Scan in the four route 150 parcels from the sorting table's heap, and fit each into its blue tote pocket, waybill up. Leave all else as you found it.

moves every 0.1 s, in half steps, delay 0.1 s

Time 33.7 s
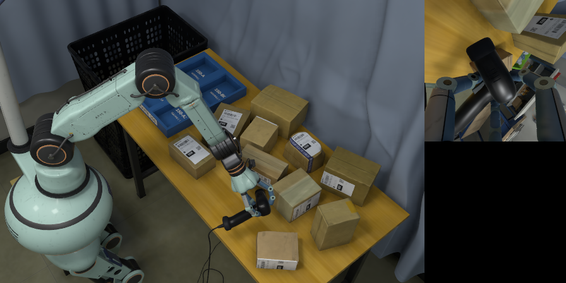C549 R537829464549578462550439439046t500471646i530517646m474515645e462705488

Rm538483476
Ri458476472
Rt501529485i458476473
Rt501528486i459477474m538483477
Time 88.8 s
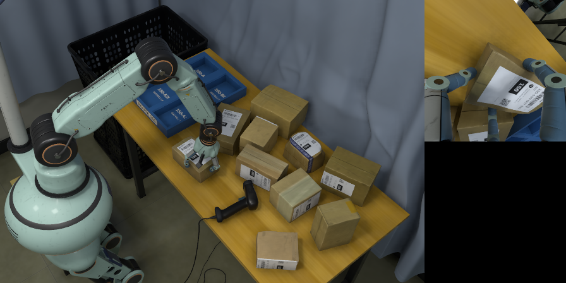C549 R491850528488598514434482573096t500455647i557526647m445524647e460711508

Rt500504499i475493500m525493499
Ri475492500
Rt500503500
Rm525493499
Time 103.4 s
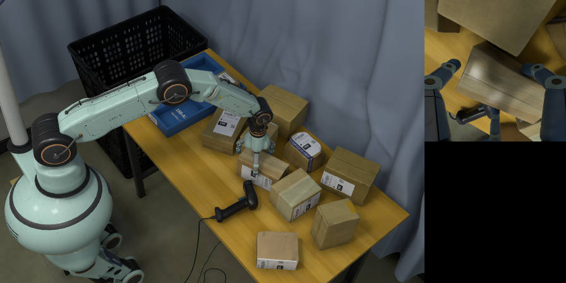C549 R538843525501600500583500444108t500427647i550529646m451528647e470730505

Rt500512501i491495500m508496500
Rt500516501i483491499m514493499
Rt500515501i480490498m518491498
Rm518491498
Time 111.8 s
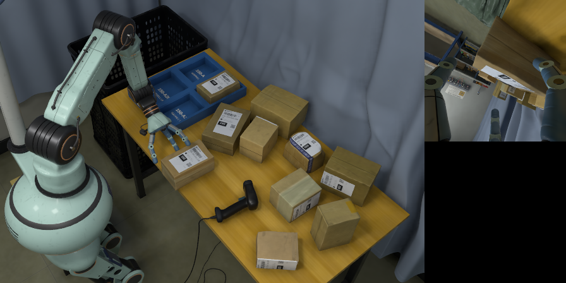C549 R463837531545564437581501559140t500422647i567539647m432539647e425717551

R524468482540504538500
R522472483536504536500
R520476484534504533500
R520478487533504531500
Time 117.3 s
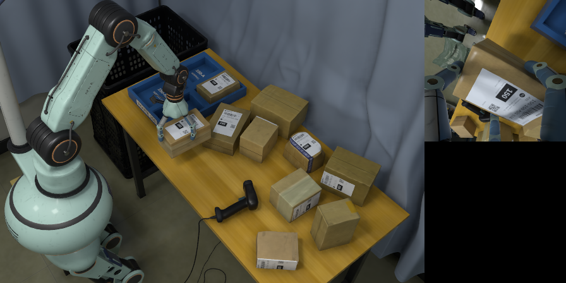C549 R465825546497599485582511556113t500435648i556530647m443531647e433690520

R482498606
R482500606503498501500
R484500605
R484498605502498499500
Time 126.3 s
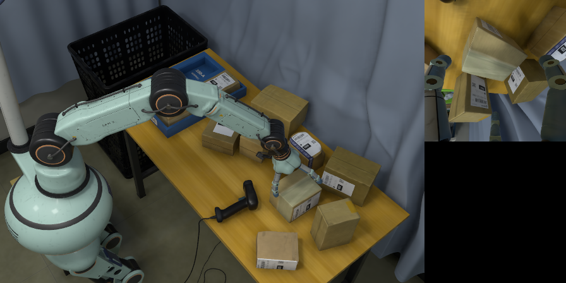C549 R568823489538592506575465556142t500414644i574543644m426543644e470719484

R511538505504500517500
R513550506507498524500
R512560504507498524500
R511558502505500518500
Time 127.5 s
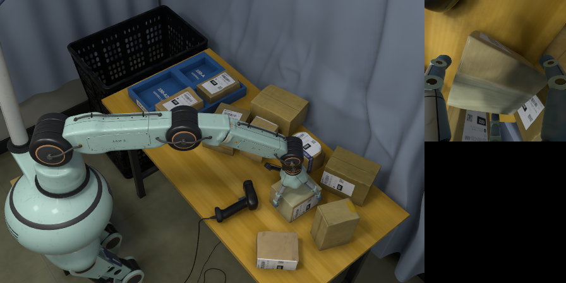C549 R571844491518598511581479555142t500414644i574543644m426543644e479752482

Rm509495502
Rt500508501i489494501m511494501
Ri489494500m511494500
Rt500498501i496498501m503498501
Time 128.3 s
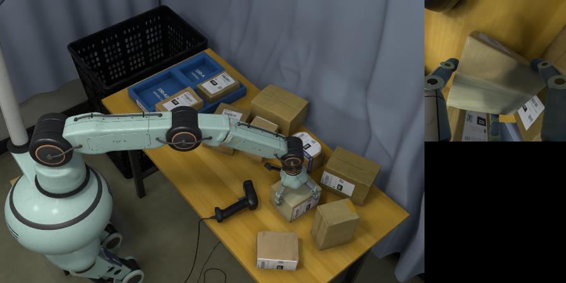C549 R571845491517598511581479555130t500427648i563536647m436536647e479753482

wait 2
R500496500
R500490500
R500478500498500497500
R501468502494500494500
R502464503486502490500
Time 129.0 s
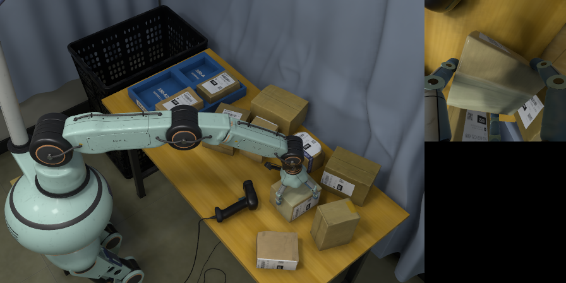C549 R571843490518598511581479555130t500426648i563535647m436535647e479750482

R501468502478502486500
R501476504469502480500
R499484506462502475500
R499490510459502475500
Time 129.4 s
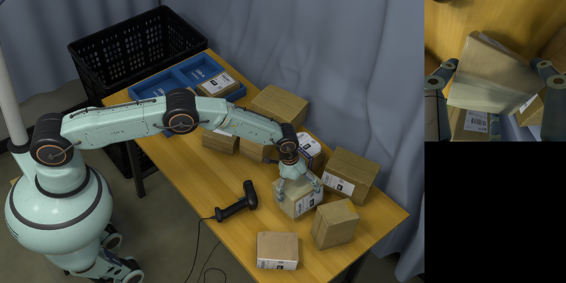C549 R572837490528596495579480557130t500426648i564535647m437535647e476738488

R501492509459504475500
R503494508458504473500
R503494508457504471500
R503494508457504471500
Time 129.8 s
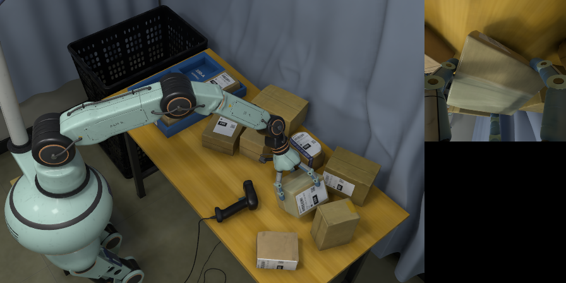C549 R572835491544583466577484562130t500426648i564535647m437535647e473734498

R504494507459502472500
R503502505463502474500t500512502m517490503
R502510503464504476500
R501518504473502482500
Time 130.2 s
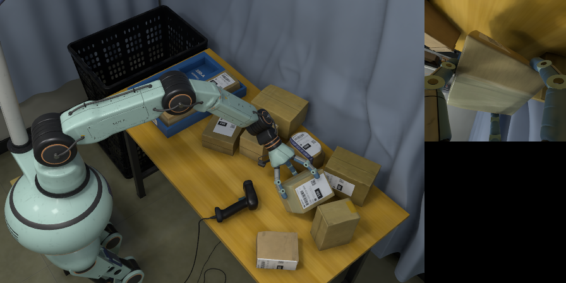C549 R573834492557560444575488565130t500426648i564535647m437535647e472742507

R499526503482502488500
R500524500
R500520500496500498500
R500510500
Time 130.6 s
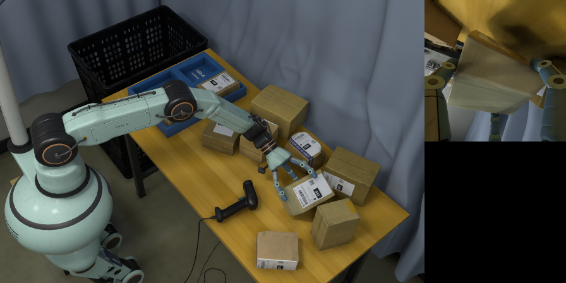C549 R574839492561546436576490565130t500426648i564535647m437535647e472754511

hold
hold
hold
R500500500
R500504500
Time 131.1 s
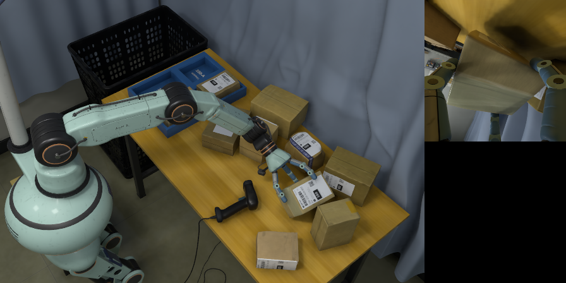C549 R574840492561546436575491565130t500426648i564535647m437535647e472755511

R498508501m517489503
R498508501499500498500
R500508500
R500508500
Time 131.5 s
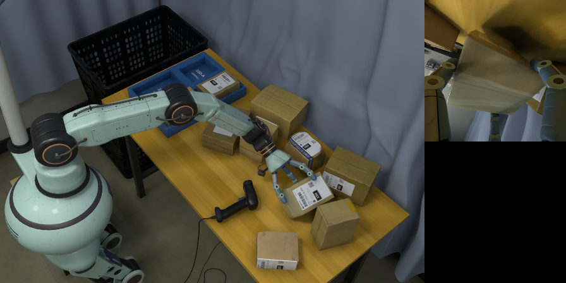C549 R574842492562545436575490565130t500426648i564535647m437535647e472757511

R500508500
R500508500
R498508501
R498510501
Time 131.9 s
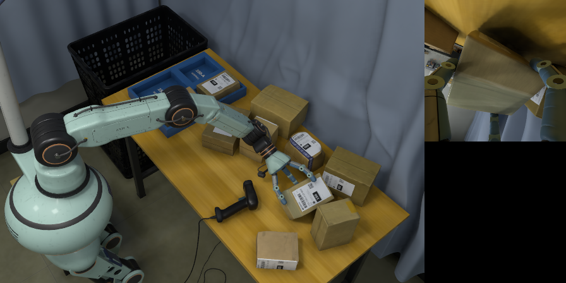C549 R574844492562545436575490565129t500426648i563535647m436534647e472759511

R500498500
hold
hold
Ri482489503m519491503
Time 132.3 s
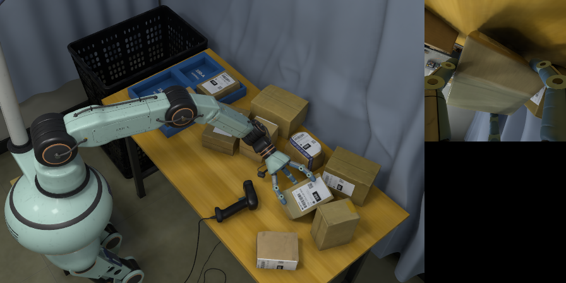C549 R574844492562545435575490565129t500426648i563535647m436534647e472759511

hold
hold
R500500500t500506501i491495502m509496502
Rt500501500i499500500m499500500
Rt500498500i501501500m498501500
Rt500497500i503502500m497502500
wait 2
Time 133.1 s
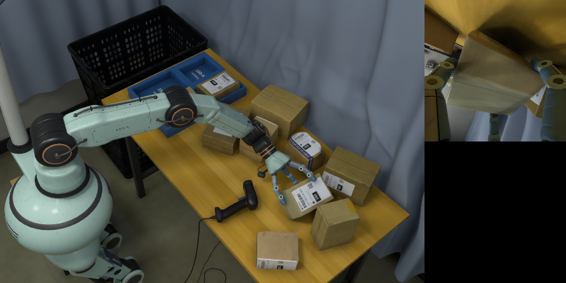C549 R574844492562545436575490565135t500423647i566536647m433535647e472759511

hold
hold
R500502500i498500501
R498504501
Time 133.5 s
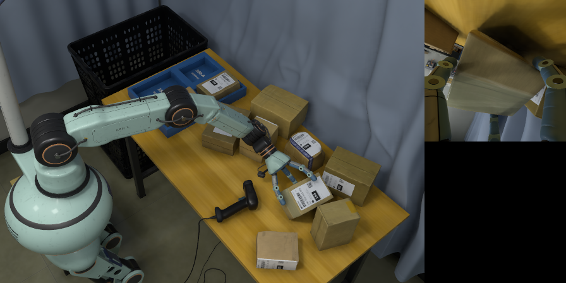C549 R574844492562545436575490565139t500422647i568537647m432536647e472759511

R498508504
R496512505i497500501
R496514508
R494514509
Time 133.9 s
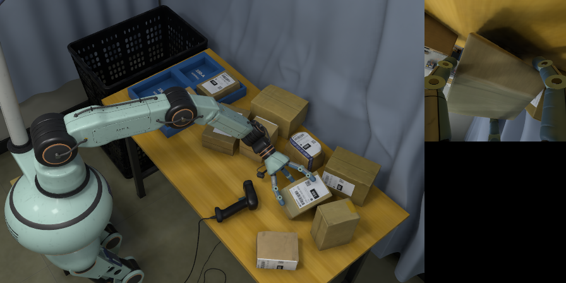C549 R573846493562545435575490565138t500422647i567537647m432536647e472761511

R492510513
R490504517
R489496519
R488488522m501499501
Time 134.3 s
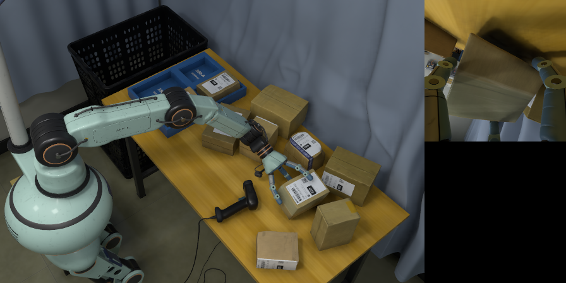C549 R571848496562545435575490565138t500422647i567537648m432536647e471762513

R487488521
R490492517i500500501m501500500
R494496509i502501500m500502500
Ri502502499m500503499
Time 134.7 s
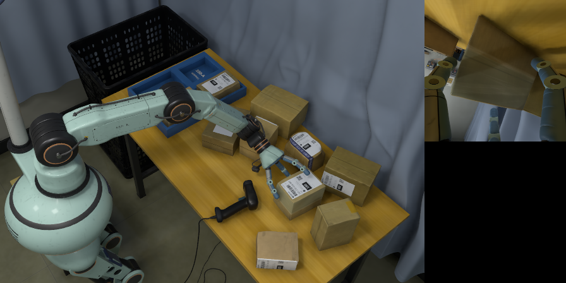C549 R569845500562545436575490565137t500422647i566537648m433535648e470759515

Rm499503499
hold
Rt500500499i501501499
R500494500501500502500
R499482498m500501500
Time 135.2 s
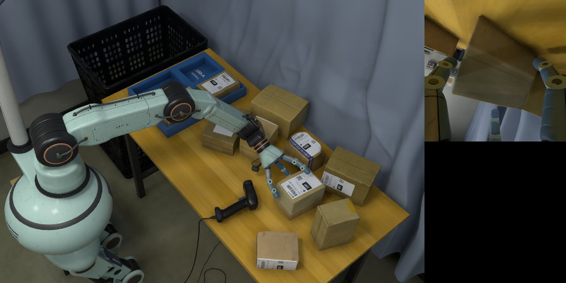C549 R569845500562545436575490565140t500422647i567539647m432539647e470759516

R498468494508498502500t500503501i497498501m504498501
R496454486519496507500t500510502i488493503m513493503
R493442476531494510500t500504501i495497501m505498501
R490438468543494514500t500510502i487493503m512493503
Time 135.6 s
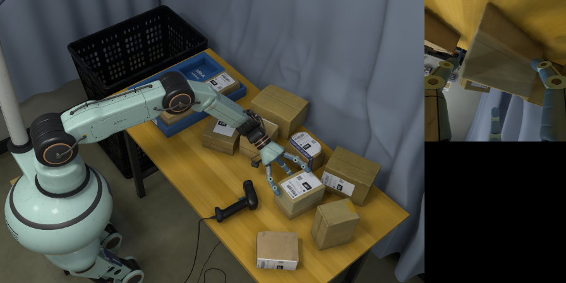C549 R568837498562553442574486566127t500428648i562536648m439535648e471748514

R487444463547492517500t500496499i505503498m495503498
R485452464546492518500
R487462470540492517500
R492470477532494512500
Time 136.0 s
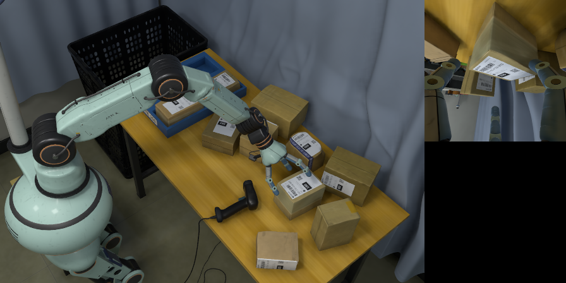C549 R565827492557575467573472563130t500426647i563537648m437536648e468721501

R495476482527496508500
R495480482524496508500
R495480482523496509500
R493480483523496509500
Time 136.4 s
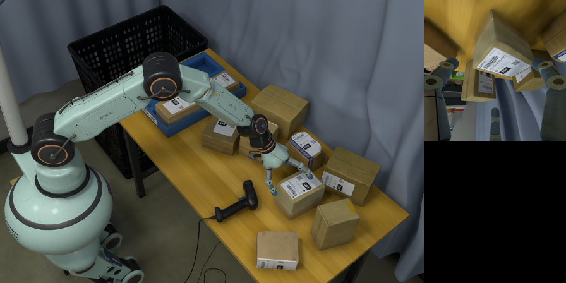C549 R563821488553583485573464559134t500425647i565538647m435537647e466712492

R493482486523496509500
R494480484522496507500
R494482484522496507500
R495484489519496507500
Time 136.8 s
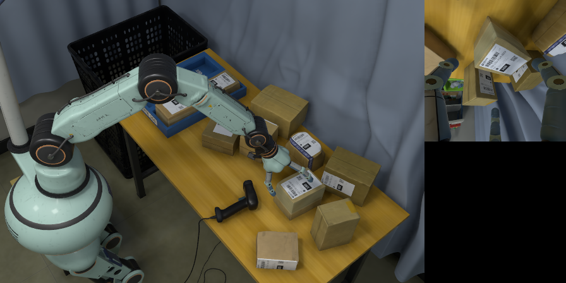C549 R562817485549587500573459554134t500425647i565538647m435537647e464708485

R498488494515496504500
R499492496509496503500
R501496497506498501500
R500498500
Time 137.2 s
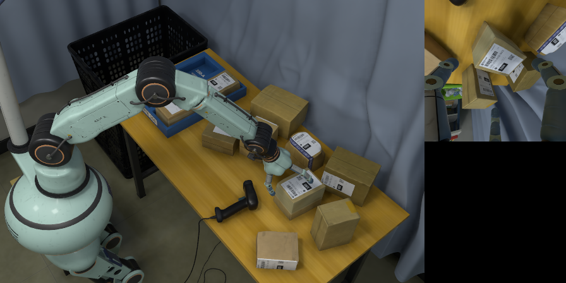C549 R561815483546588510573456552134t500425647i565538647m435537647e464706481

hold
hold
R500510500503500501500
R503522501506500501500
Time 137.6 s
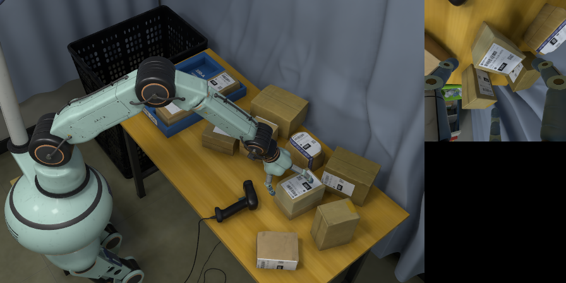C549 R561815483546588510573455552134t500425647i565538647m435537647e464706480

R507540503510500501500
R509558506514500500500
R511570505517500501500
R511572505517502501500
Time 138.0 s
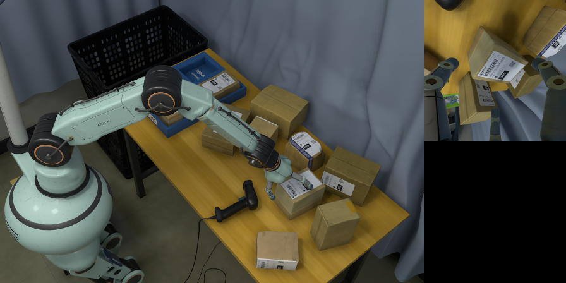C549 R563825484546587518574452547134t500425647i565538647m435537647e467712479

R508566504514502500500
R505560504510500501500
R501548502
R501536502502500499500
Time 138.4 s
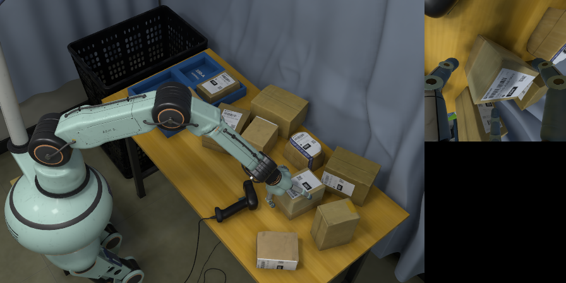C549 R564839485545585525574448542134t500425647i565538647m435537647e473724476

R500524500502500499500
R500516500
hold
hold
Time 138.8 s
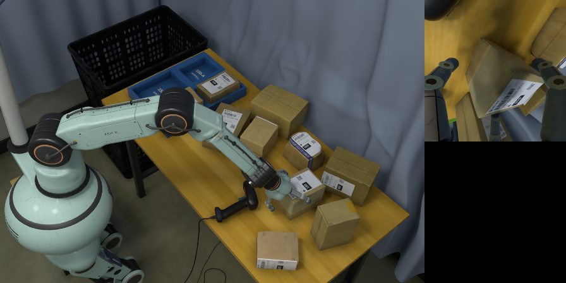C549 R564844485546585526574447542134t500425647i565538647m435537647e474729476

R500500500t500507500i495497500m505497500
Rt500513500i490494500m510494500
Ri490494500m510494500
Rt500507500i491494500m510494500
Rt500504500i501501500m498501500
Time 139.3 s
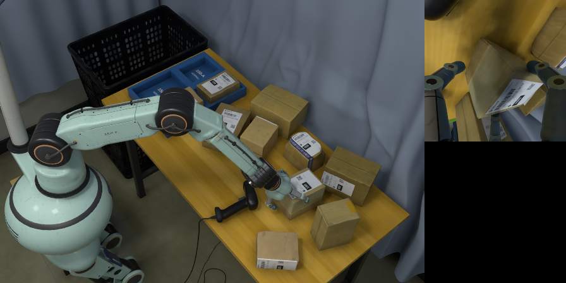C549 R564844485546585526574447542115t500436647i558533647m442533647e475729476

Rt500504500m498502500
Rt500505499
Rt500506499
Rt500499500i498499500m502499500
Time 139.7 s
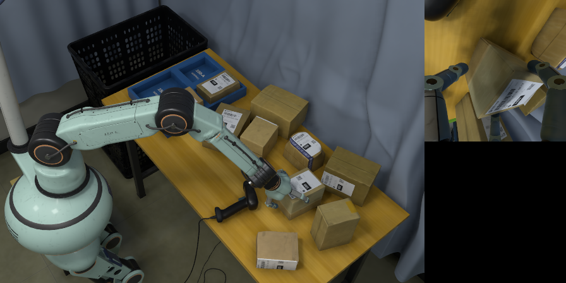C549 R564844485546585526574447542113t500442647i559534647m441534647e474729476

Rt500503501i486492502m514492502
Rt500498500i496498500m504498500
Ri493496501m507496501
Rt500514499i474486499m526486499
Rt500529496i456476493m544476493
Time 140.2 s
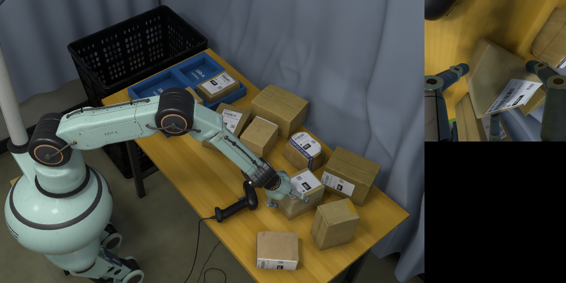C549 R564844485546585526574447542110t500442647i557532647m443532647e474729476

Rt500533494i450473489m550473489
Rt500521495
Rt500514497i455480491m545481491
Rt500506500i464486496m537486496
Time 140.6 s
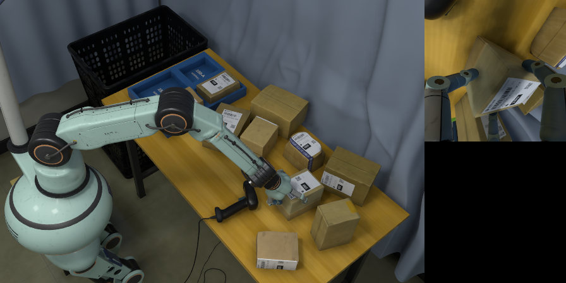C549 R564843485546585526574447542092t500460646i555526647m445525647e474728476

Rt500499501i473491499m527492499
Rt500492502i483497501m517497501
Rt500488501i489501501m512501501
Rm512501501
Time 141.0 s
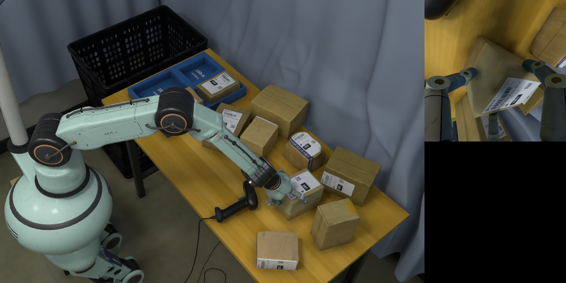C549 R564843485546585526574447542096t500455647i556527647m444526647e474728476

Rt500500499i481494500m519495500
Rt500507499i477491500m523491500
Ri476491500m524491500
hold
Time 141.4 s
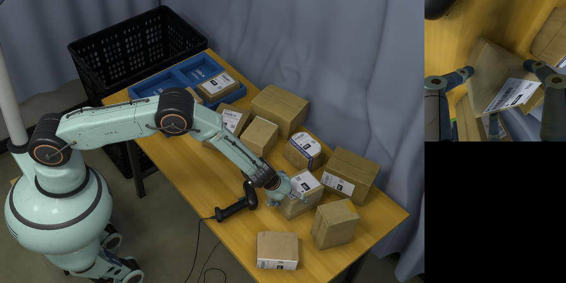C549 R564843485546585526574447542098t500453647i556527647m444527647e474729475

hold
R500500500500500500500
hold
hold
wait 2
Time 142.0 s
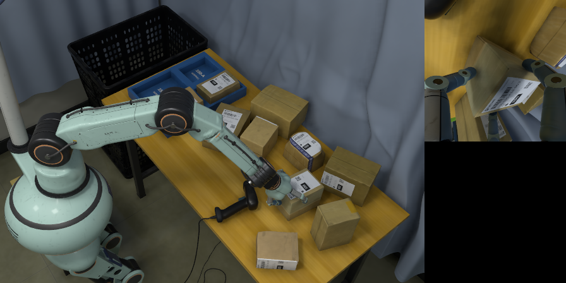C549 R564843485546585526574447542095t500455646i556526647m444525647e474728476

R500498500t500502500i475493499m524493499
R500490500i474492499m525492499
R500474500
R500454500t500503500m526494499
R500440500i475495499
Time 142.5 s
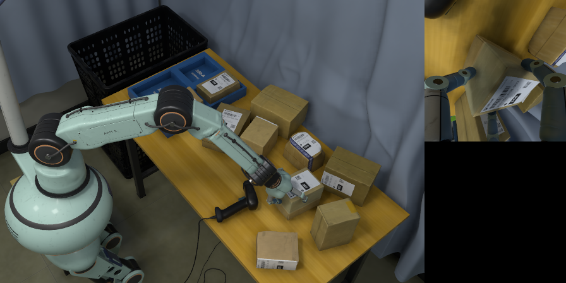C549 R565839485546585526574447542095t500455647i556524647m444523647e474727476

R499436498m526495499
R501448497
R500468500
R500484500i474495499
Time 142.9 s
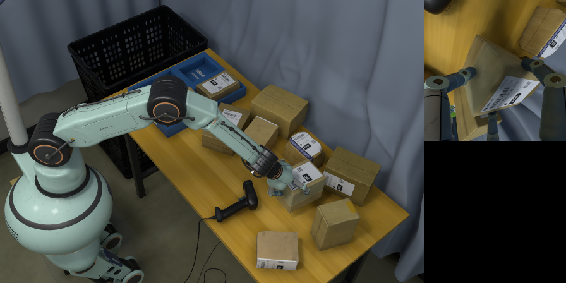C549 R564828485546585526574447542095t500455647i556524647m444523647e470718476

R500494500
hold
Rm526496499
R500496500
R498488501
R497476507
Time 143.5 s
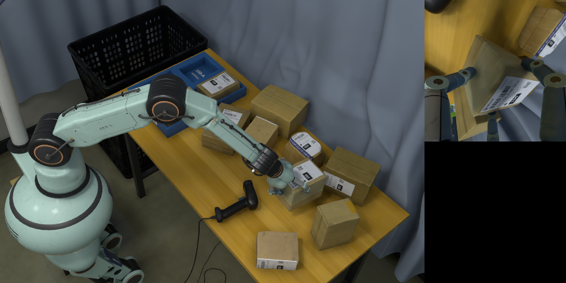C549 R564827485546585526574447542095t500455647i556524647m444523647e470717476

R489464519
R478458536
R470456559502498499500m527496499
R460458577
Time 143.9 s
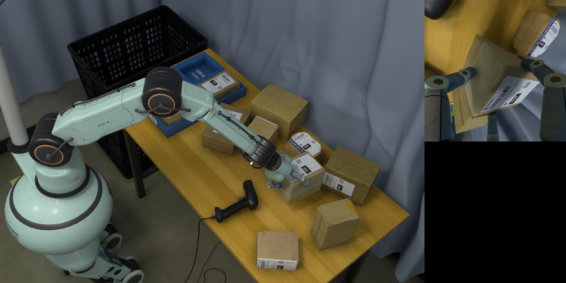C549 R562820490546585526574447542095t500455647i556524647m444523647e467711478

R451462588500498500500
R447464593500498500500
R448466595500496500500
R449468597
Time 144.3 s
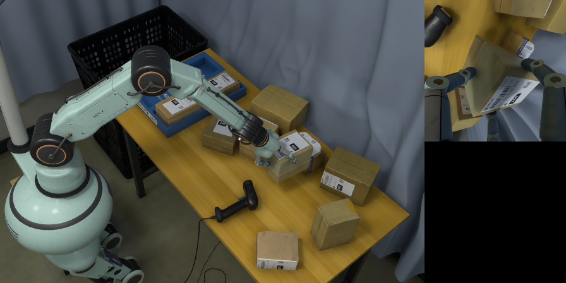C549 R553812508546585527573447543095t500455647i556524647m444524647e459701488

R449468597502498499500
R448468598502498499500
R448468595
R448466595501496502500i474496499
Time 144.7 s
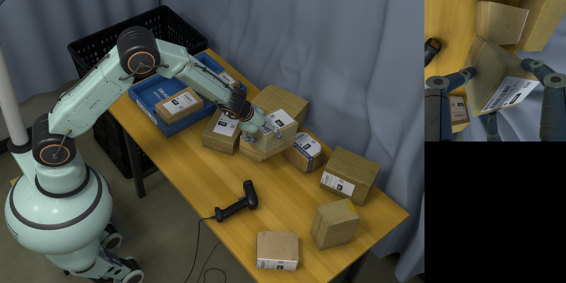C549 R542806529546584527572447544095t500455647i556524647m444524647e451694497

R448466595
R448466595502498499500m527496499
R449468597502498499500
R449468597
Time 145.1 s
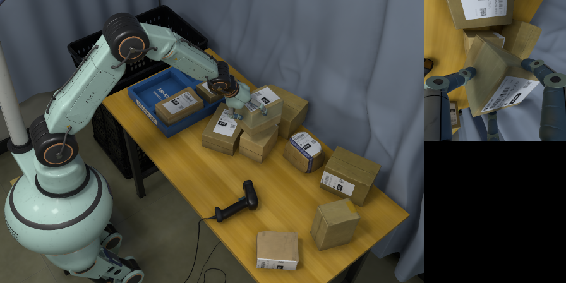C549 R531799550545585528571447545095t500455647i556524647m444524647e442689505

R448476595500498500500
R448486595
R450500594502498499500i473496499
R448512595
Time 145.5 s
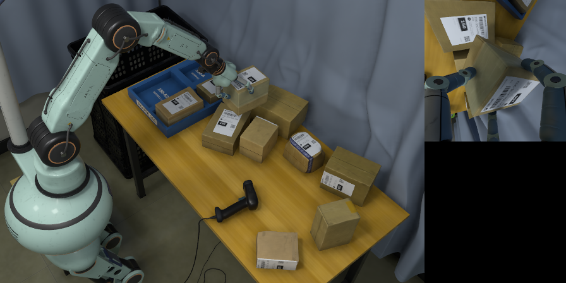C549 R520794572545585529571447547095t500455647i556524647m444524647e436688513

R448522595502498499500
R448528595502496499500
R448528595
R449528597
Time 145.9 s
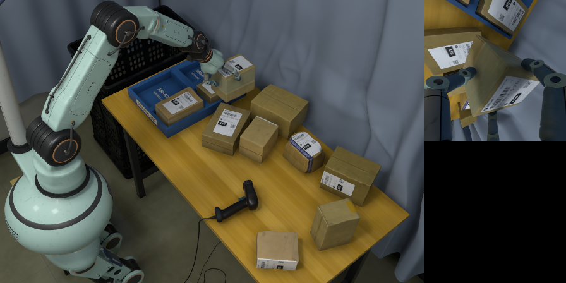C549 R509799593544585530570447548094t500455647i556524647m444524647e433693524

R449528597503498501500
R448528595m527497499
R447528593502496499500
R449528592
